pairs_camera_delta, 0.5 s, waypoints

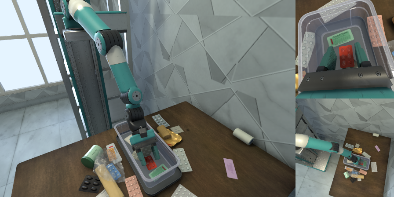R 9 233 574, 36 89 -29, -90 24 -37, 47. Camera 529, -1 -86 -51

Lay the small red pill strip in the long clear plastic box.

position x=-5 y=-55 z=-23 grip=+40
